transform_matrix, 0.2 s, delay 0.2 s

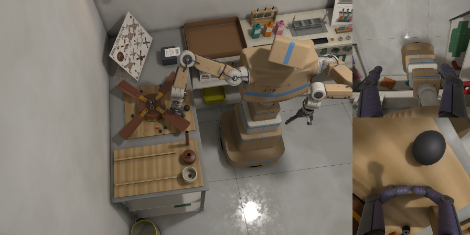R 58 -631 10, 0 0 -100, 70 71 0, 6, tips 0 -13 130, 0 10 131. L 282 92 152, 0 0 -100, 0 -100 0, 126, tips 0 75 146, 0 -74 147. Base. Camera 972 -636 1754, -46 -1 -89, 11 99 -7
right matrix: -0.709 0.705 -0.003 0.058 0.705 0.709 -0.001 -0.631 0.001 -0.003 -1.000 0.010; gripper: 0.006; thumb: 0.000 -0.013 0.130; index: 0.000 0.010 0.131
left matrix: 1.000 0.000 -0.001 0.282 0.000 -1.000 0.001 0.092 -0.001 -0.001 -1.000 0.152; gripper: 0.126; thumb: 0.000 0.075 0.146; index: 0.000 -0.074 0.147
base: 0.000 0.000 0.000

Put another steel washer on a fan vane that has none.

right matrix: -0.709 0.705 -0.003 0.058 0.705 0.709 -0.001 -0.631 0.001 -0.003 -1.000 0.019; gripper: 0.000; thumb: 0.000 -0.009 0.128; index: 0.000 0.004 0.128
left matrix: 1.000 0.000 -0.002 0.282 0.000 -1.000 0.002 0.091 -0.002 -0.002 -1.000 0.152
